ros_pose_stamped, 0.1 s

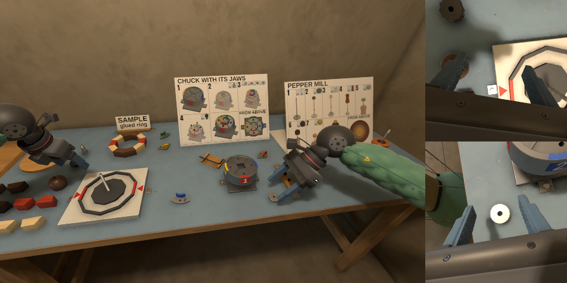R 552 -99 904, -21 58 -79, 94 34 0, 64. L 478 561 944, 34 0 -94, 3 -100 0, 82. Base. Head 12 36. Camera 143 20 1355, 79 17 -59, 21 -98 0
right_pose: {position: {x: 0.5518, y: -0.0988, z: 0.9044}, orientation: {x: -0.544, y: -0.773, z: -0.185, w: 0.268}}
right_gripper: {position: 0.0636}
left_pose: {position: {x: 0.4783, y: 0.5605, z: 0.9441}, orientation: {x: 0.985, y: 0.013, z: 0.171, w: 0.000}}
left_gripper: {position: 0.0821}
base: {forward: 0.0000, left: 0.0000, turn_left: 0.000}
head: {pan: 0.207, tilt: 0.623}

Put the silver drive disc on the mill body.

right_pose: {position: {x: 0.5519, y: -0.0989, z: 0.9044}, orientation: {x: -0.544, y: -0.773, z: -0.185, w: 0.268}}
left_pose: {position: {x: 0.4551, y: 0.6165, z: 0.9363}, orientation: {x: 0.984, y: 0.038, z: 0.174, w: -0.009}}
base: {forward: -0.0001, left: 0.0000, turn_left: 0.000}
